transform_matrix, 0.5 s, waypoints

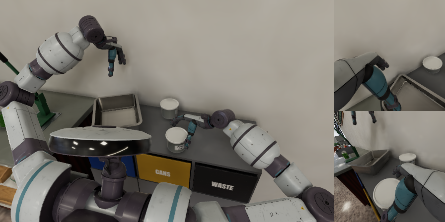R 587 -112 981, -39 55 -74, 82 57 -1, 119, tips 21 -32 141, 30 147 142, 6 147 143. L 736 252 1245, 0 0 -100, -100 0 0, 119, tips 21 14 152, 30 -130 154, 6 -130 154. Camera -163 -262 1721, 77 21 -61, 26 -97 -1
right matrix: -0.418 0.822 -0.386 0.587 0.611 0.569 0.550 -0.112 0.672 -0.006 -0.741 0.981; gripper: 0.119; thumb: 0.021 -0.032 0.141; index: 0.030 0.147 0.142; middle: 0.006 0.147 0.143
left matrix: 0.001 -1.000 -0.001 0.736 -1.000 -0.001 0.000 0.252 0.000 0.001 -1.000 1.245; gripper: 0.119; thumb: 0.021 0.014 0.152; index: 0.030 -0.130 0.154; middle: 0.006 -0.130 0.154

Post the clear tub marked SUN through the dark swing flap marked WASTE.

right matrix: -0.421 0.821 -0.386 0.582 0.610 0.571 0.549 -0.103 0.671 -0.004 -0.741 0.959; thumb: 0.021 -0.036 0.139; index: 0.030 0.144 0.145; middle: 0.006 0.144 0.146
left matrix: 0.000 -1.000 -0.001 0.736 -1.000 0.000 0.000 0.252 0.000 0.001 -1.000 1.245
